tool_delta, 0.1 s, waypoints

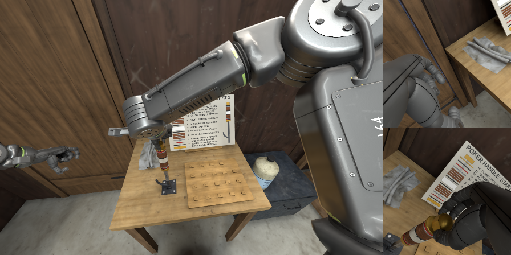R -109 321 308, -1 100 -1, 0 1 100, 19, tips 13 23 104, 21 55 105, 4 55 105, -8 36 47, -18 35 43. L -456 421 298, 34 94 -2, -5 0 -100, 26, tips 13 -13 91, 13 -66 91, 6 -37 63, -8 -33 55, -18 -33 50. Base. Camera 622, 0 62 78, 100 0 0

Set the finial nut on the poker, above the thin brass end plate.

R500500499499500553485t504517494i498491498m500493497r500499501l500499501 L500500500500501500499t500499500i500500500m500500500r501500500l500500500 B500500500
